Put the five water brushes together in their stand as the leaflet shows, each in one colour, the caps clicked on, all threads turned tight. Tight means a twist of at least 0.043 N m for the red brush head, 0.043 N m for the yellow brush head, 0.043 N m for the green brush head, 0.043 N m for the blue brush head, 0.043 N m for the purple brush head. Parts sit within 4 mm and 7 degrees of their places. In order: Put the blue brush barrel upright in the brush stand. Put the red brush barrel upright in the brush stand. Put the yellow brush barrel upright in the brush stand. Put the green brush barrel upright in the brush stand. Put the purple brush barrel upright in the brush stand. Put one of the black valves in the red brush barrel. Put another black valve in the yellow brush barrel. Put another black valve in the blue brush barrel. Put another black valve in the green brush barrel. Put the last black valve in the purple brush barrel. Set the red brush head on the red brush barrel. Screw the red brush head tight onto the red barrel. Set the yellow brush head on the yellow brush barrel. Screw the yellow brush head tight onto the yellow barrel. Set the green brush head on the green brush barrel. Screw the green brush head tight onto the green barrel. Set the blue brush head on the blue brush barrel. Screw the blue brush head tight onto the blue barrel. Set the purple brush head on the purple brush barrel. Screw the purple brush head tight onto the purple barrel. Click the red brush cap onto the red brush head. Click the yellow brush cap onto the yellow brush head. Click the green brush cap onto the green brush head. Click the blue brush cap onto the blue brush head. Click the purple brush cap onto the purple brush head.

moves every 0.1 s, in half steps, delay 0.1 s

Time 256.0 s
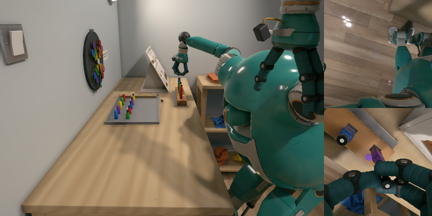C520 R530580612491599510431487571000t500495628i512504629m488503630e599545574 L562534358500600500474500597126t500575645i512426647m488426647e599513305

R477458472499500496500
R459474449497500497500
R444498433497500497500
R440520426497500497500
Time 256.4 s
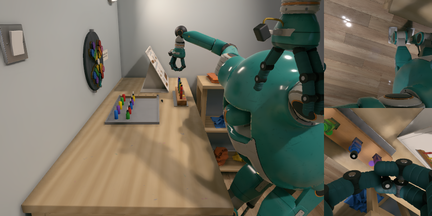C520 R524572604492599508430489571000t500495628i512504629m488503630e595540575 L562534358500600500474500597126t500575645i512426647m488426647e599513305

R437532423497500497500
R437534425495500498500
R435534425495500498500
R435534425497500497500
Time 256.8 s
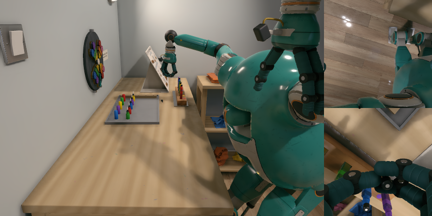C520 R510579588495600506430492571000t500495628i512504629m488503630e586540577 L562534358500600500474500597126t500575645i512426647m488426647e599513305

R434534426497500497500
R434536428497500497500
R435540430495500498500
R437542429
